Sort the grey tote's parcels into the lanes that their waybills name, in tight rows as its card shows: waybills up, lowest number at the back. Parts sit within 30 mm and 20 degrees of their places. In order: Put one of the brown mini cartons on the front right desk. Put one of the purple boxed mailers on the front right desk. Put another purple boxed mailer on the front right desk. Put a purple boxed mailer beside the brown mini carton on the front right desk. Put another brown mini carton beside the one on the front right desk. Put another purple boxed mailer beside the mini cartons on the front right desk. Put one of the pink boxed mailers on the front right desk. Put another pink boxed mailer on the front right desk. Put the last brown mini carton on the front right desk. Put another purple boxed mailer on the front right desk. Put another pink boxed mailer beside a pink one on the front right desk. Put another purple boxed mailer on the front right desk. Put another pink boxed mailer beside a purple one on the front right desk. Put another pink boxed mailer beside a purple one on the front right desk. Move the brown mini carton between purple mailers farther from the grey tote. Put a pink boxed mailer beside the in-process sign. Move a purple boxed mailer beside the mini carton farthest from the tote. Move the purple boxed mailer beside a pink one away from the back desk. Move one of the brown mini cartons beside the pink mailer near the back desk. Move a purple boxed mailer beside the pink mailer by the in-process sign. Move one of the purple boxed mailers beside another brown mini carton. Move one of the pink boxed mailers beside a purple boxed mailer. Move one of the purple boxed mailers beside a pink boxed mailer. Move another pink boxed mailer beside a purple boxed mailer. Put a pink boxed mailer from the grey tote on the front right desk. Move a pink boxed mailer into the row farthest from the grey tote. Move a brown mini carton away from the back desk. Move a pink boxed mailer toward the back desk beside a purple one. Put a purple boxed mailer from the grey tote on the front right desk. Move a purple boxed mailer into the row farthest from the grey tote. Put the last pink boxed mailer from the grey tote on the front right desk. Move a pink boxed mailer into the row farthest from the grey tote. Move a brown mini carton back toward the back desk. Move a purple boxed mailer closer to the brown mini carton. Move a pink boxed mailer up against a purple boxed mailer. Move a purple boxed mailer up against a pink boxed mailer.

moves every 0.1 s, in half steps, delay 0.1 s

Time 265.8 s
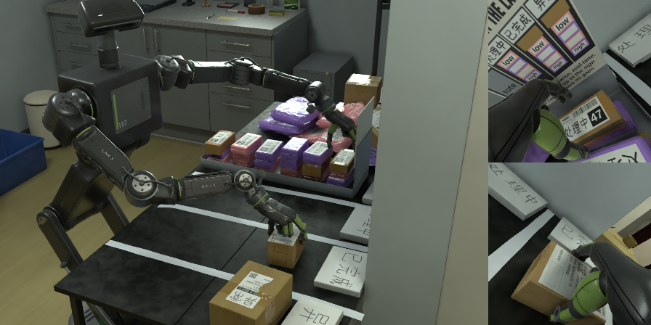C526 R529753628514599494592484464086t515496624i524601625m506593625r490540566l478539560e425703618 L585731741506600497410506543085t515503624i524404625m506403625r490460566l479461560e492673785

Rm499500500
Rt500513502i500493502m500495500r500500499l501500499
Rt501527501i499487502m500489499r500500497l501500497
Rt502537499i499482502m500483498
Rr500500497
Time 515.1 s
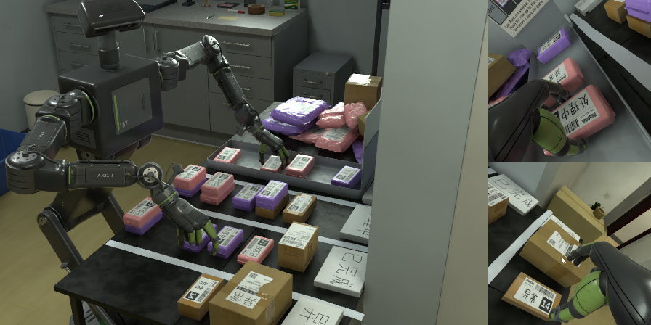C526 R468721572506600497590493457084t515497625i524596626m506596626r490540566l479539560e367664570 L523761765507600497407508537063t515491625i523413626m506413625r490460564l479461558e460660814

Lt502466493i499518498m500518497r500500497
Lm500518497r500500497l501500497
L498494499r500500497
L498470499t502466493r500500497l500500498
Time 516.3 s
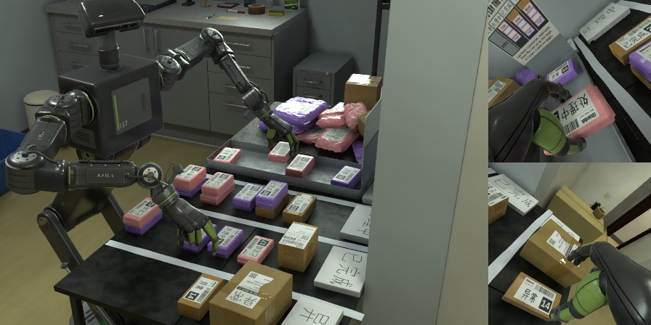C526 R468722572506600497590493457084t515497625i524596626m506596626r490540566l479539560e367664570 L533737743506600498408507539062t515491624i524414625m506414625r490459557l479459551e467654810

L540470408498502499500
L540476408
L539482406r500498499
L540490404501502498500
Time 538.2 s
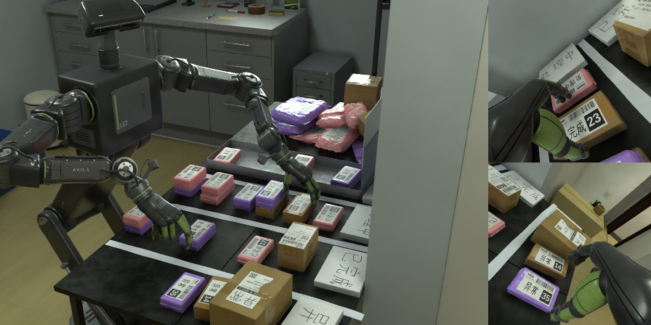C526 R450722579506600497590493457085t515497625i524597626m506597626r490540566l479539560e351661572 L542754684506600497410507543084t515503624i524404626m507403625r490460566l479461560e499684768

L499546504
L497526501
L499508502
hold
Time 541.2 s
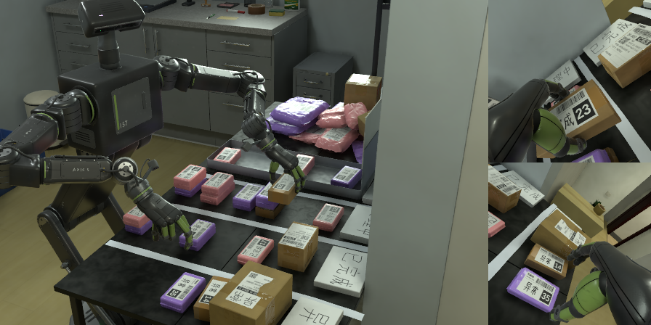C526 R450722579506600497590493457085t515497625i524597626m506597626r490540566l479539560e351661572 L523734669507600497410507543064t515492625i524413626m506413625r490458556l478458551e503680759

L416504437r500498500
L418514438
R499498502 L421526441e494532420
L425536442e488534420
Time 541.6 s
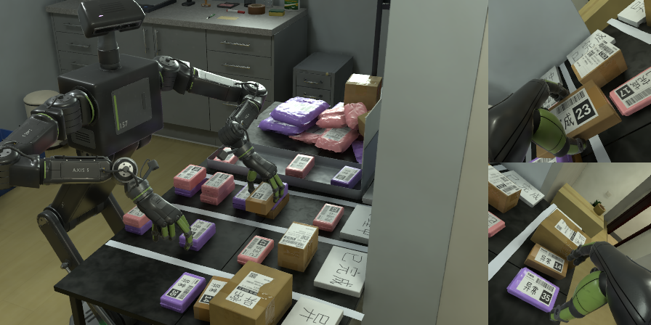C526 R450722579506600497590493457085t515497625i524597626m506597626r490540566l479539560e351661572 L508736657507600497410507543064t515492625i524413626m506413625r490457556l478458551e503687742

L424542444e479538421
L426544445e472540423
L428544445e467540425
L429546448e463540430
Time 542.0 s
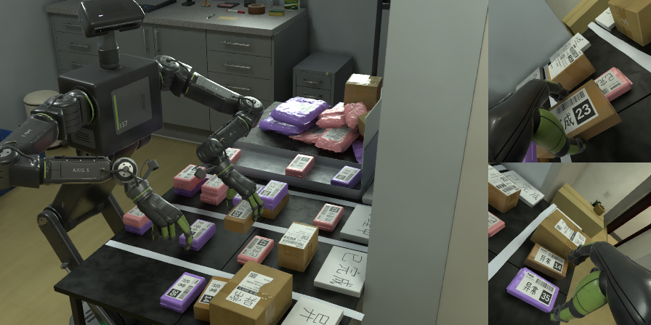C526 R450722579506600497590493457085t515497625i524597626m506597626r490540566l479539560e351661572 L492745644507600497410507543064t515492625i524413626m506413625r490457556l478458551e497695725

L444544460e466532446
L462538474e474524466
L481522489
hold
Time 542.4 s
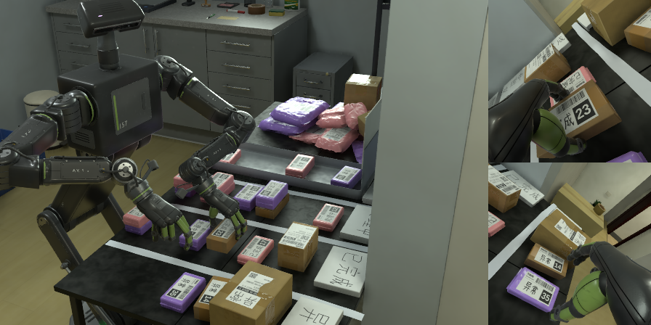C526 R450722579506600497590493457085t515497625i524597626m506597626r490540566l479539560e351661572 L481755636507600497410507543064t515492625i524413626m506413625r490457556l478458551e492701716

L499498502
hold
hold
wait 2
L501498504
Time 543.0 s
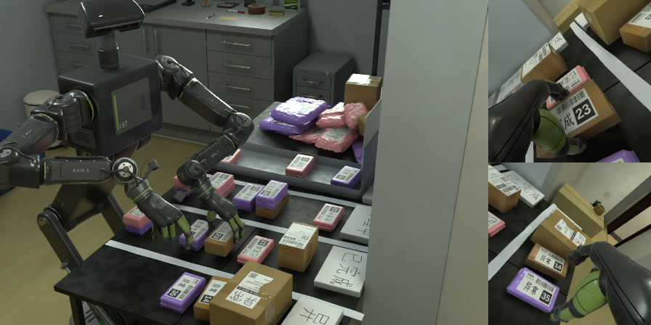C526 R450722579506600497590493457085t515497625i524597626m506597626r490540566l479539560e351661572 L481755636507600497410507543064t515492625i524413626m506413625r490457556l478458551e492701716

hold
hold
hold
L504512499
L514526496
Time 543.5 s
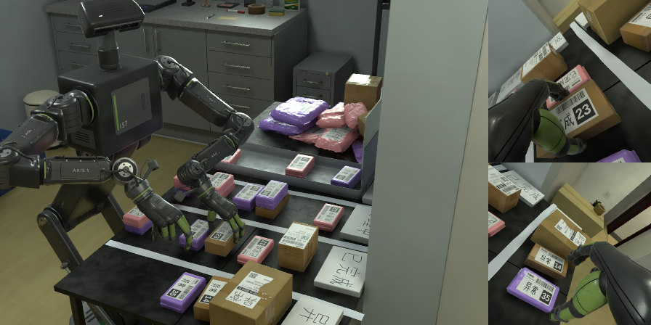C526 R450722579506600497590493457085t515497625i524597626m506597626r490540566l479539560e351661572 L481755636507600497410507543064t515492625i524413626m506413625r490457556l478458551e491701717

L526522492
L534506486
L538498483
L538500483e505486491
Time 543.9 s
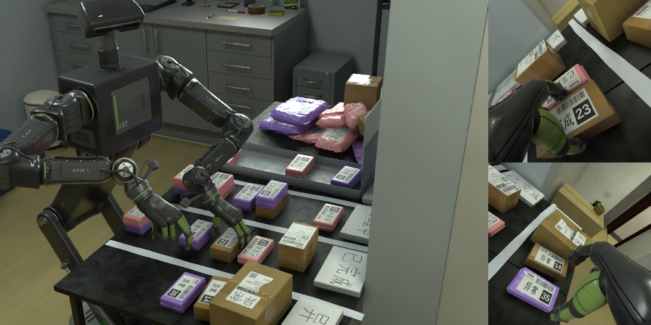C526 R450722579506600497590493457085t515497625i524597626m506597626r490540566l479539560e351661572 L487760633507600497410507543064t515492625i524413626m506413625r490457556l478458551e491701716

L532506486
L524510491
L514508496
hold
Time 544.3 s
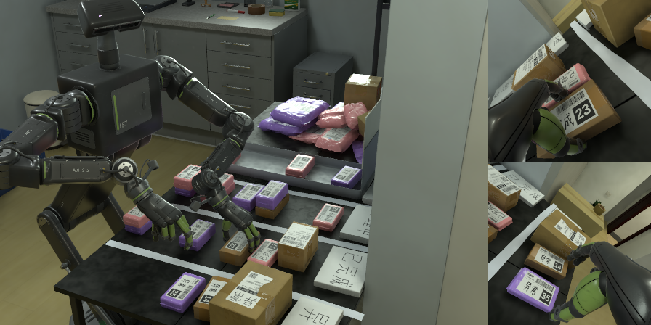C526 R450722579506600497590493457085t515497625i524597626m506597626r490540566l479539560e351661572 L493760630508600497410508543064t515493625i524414626m506414625r490457556l478458551e492700715

hold
hold
L501502504t501482499i499509500m500509499
L501498504t500499500i500500501m500501500
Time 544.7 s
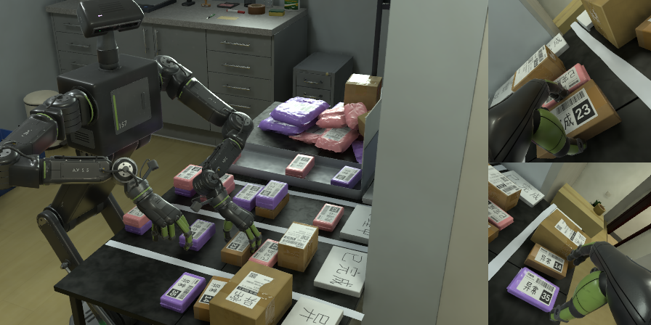C526 R450722579506600497590493457085t515497625i524597626m506597626r490540566l479539560e352661572 L494760630508600496410508543064t515493625i524413626m506413625r490457556l478458551e492700715

L501498504t500502500i500498500m500498500
L501494504t500504500i500496500m500496500
L498470506t500510500i500489500m500489500r500501502l500501501
L492442506i500491500m500488500r500502506l501503503
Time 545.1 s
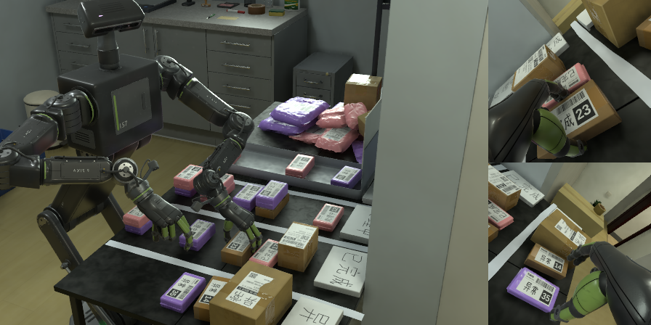C526 R450722579506600497590493457085t515497625i524597626m506597626r490540566l479539560e351661572 L494759630507600497410508543071t515497625i524410626m506411625r490457556l478458551e492699715

L466434518t500505500i500496500m500494500r500501504l501502505e513480500
L436444531i500501499m500501500r500503504e508488501
L416460541t500498500r500501504l500500502e498502499
L408478546r500502503l500499503e489516496
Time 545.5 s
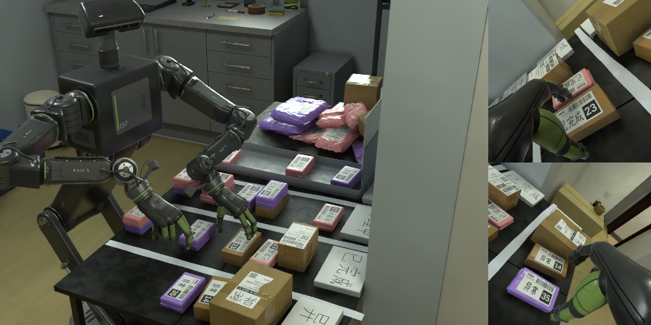C526 R450722579506600497590493457085t515497625i524597626m506597626r490540566l479539560e351661572 L485747634507600496410508543085t515504625i524404626m506403625r490459562l479461555e494696716

L403496549r500500502e480526491
L406508546r500500502l500500503e475532487
L419518540e472532488
L438524532e475528492
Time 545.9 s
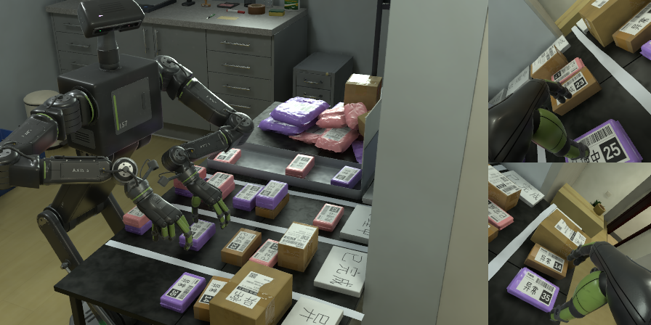C526 R450722579506600497590493457085t515497625i524597626m506597626r490540566l479539560e351661572 L463747645507600497410508543083t515502625i524404625m506404625r490460565l478460559e489703714

L466516518
Ll501500501
hold
hold
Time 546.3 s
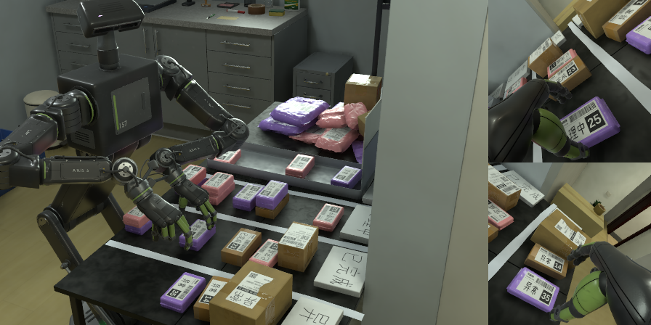C526 R450722579506600497590493457085t515497625i524597626m506597626r490540566l479539560e351661572 L459750647507600497410508543083t515502625i524404625m506404625r490460566l479461560e487705714

L499522504
L500544506
L500552506
L502544505
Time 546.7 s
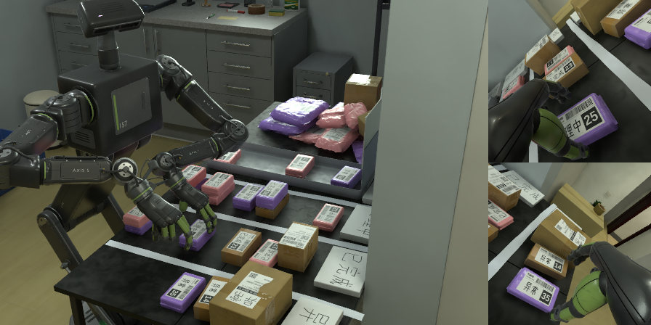C526 R450722579506600497590493457085t515497625i524597626m506597626r490540566l479539560e351661572 L459757647507600497410507543083t515502625i524404625m506404625r490460566l479461560e486708716

L501526504
hold
hold
hold
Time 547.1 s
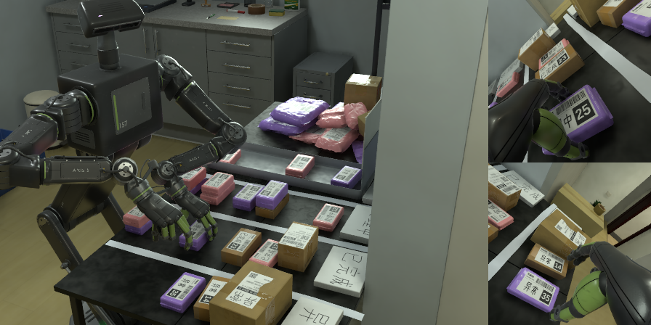C526 R450722579506600497590493457085t515497625i524597626m506597626r490540566l479539560e351661572 L459761647507600497410507543083t515502625i524404625m506404625r490460566l479461560e485709717

Lt500496500i500506500m500505500
hold
Lt500496500i500506500m500505500
Lt500497500i500506500m500505500
Lt500496500i500506500m500505500
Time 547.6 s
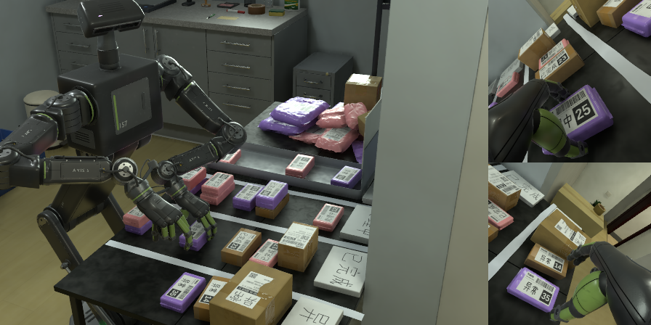C526 R450722579506600497590493457085t515497625i524597626m506597626r490540566l479539560e351661572 L459761647507600497410507543072t515498625i524411625m506410625r490460566l479461560e485709717

Li500506500m500505500
Lt500496500i500505500m500505500
Lt500501500i500501500m500505500
Lm501500500
Lt500487500i500506500m500505499r500500499l500500499
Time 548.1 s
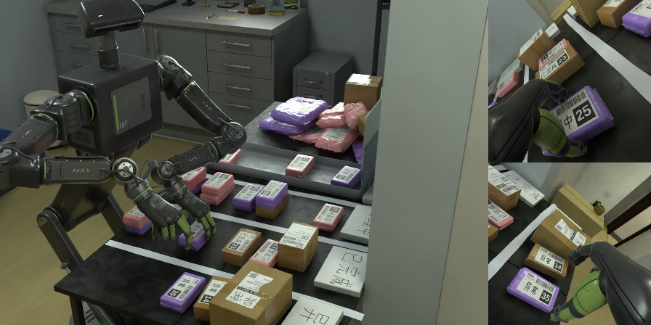C526 R450722579506600497590493457085t515497625i524597626m506597626r490540566l479539560e351661572 L459761648507600497410507543066t515496625i524416625m506416625r490460566l479461560e485709717

Lt501473498i499513499m500510498r500500497l500500497
Lt502464495i499517498m499516496
Lt502466495i499517498r500500497l501500497
Lt502465494i499519497m500517496r500500497l501499498
L504486506i499519498l501499498
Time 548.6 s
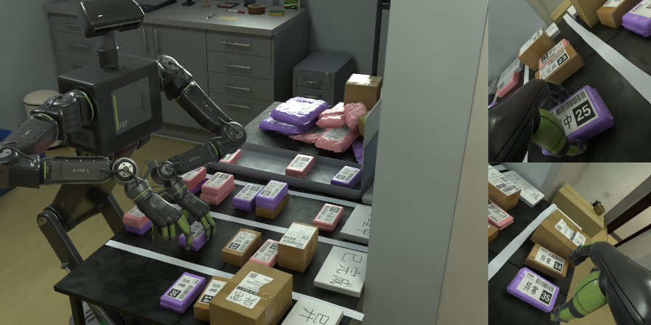C526 R450722579506600497590493457085t515497625i524597626m506597626r490540566l479539560e351661572 L459761648507600497410507543062t515494625i524416625m506416625r490460562l479460556e485709717

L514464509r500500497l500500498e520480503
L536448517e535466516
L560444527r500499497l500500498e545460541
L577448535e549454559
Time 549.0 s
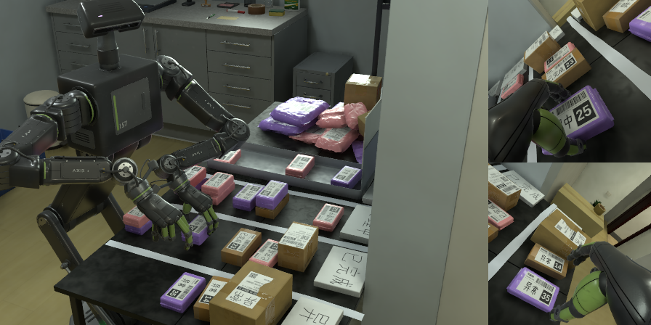C526 R450722579506600497590493457085t515497625i524597626m506597626r490540566l479539560e351661572 L465753650507600497410508543062t515494625i524417625m507416625r490460559l479460554e492703721

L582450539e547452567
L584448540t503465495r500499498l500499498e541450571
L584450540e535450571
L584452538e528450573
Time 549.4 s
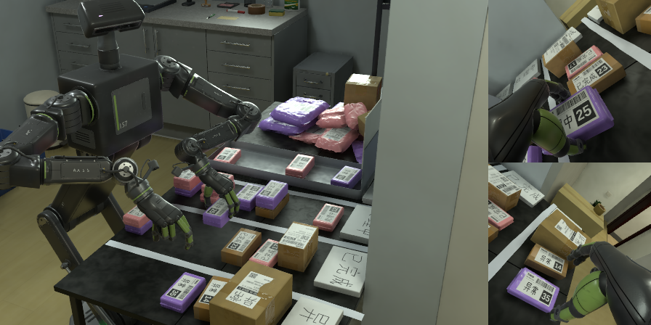C526 R450722579506600497590493457085t515497625i524597626m506597626r490540566l479539560e351661572 L482743658507600497410507543062t515494625i524417625m507416625r490459557l478459552e501692736

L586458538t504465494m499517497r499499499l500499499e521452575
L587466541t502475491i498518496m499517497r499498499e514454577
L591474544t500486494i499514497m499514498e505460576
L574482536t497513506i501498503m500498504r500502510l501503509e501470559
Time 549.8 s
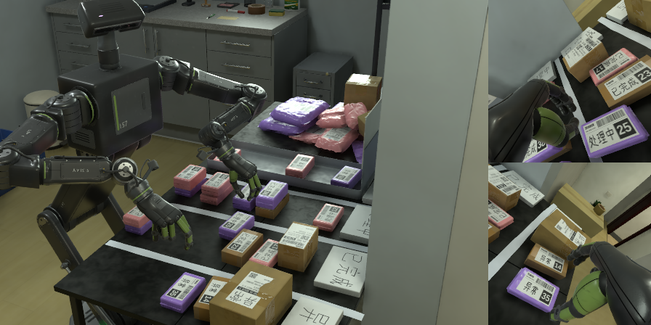C526 R450722579506600497590493457085t515497625i524597626m506597626r490540566l479539560e351661572 L501735666506600497410507544001t518455617i522441622m506438621r490457556l478458551e503682753

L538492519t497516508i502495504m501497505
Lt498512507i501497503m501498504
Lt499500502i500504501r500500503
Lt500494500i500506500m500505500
